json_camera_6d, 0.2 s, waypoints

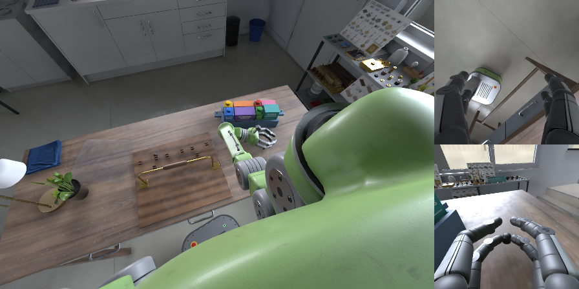R 287 -25 869, 96 15 25, 0 87 -50, 12, tips 18 -14 146, 18 14 147, -18 14 147, -18 -14 147. L -533 621 403, 0 50 87, -84 -48 27, 126, tips 18 74 147, 18 -74 147, -18 -74 147, -18 74 147. Base. Head -30 60. Camera 784, 0 -50 -87
{"right": {"position": [0.287, -0.025, 0.869], "rotation": [0.292, -0.476, -0.830, 0.000, 0.868, -0.497], "gripper": 0.012, "thumb": [0.018, -0.014, 0.146], "index": [0.018, 0.014, 0.147], "middle": [-0.018, 0.014, 0.147], "ring": [-0.018, -0.014, 0.147]}, "left": {"position": [-0.533, 0.621, 0.403], "rotation": [-0.549, 0.724, -0.418, -0.836, -0.476, 0.274], "gripper": 0.126, "thumb": [0.018, 0.074, 0.147], "index": [0.018, -0.074, 0.147], "middle": [-0.018, -0.074, 0.147], "ring": [-0.018, 0.074, 0.147]}, "base": [0.000, 0.000, 0.000], "head": [-0.523, 1.047]}

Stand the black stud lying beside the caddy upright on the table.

{"right": {"position": [0.286, -0.022, 0.875], "rotation": [0.281, -0.477, -0.832, 0.000, 0.867, -0.497], "gripper": 0.013, "thumb": [0.018, -0.014, 0.146], "index": [0.018, 0.014, 0.147], "middle": [-0.018, 0.011, 0.146], "ring": [-0.018, -0.011, 0.146]}, "left": {"position": [-0.533, 0.621, 0.403], "rotation": [-0.549, 0.723, -0.420, -0.836, -0.476, 0.274], "gripper": 0.126, "thumb": [0.018, 0.074, 0.147], "index": [0.018, -0.074, 0.147], "middle": [-0.018, -0.074, 0.147], "ring": [-0.018, 0.074, 0.147]}, "base": [0.000, 0.000, 0.000], "head": [-0.523, 1.046]}
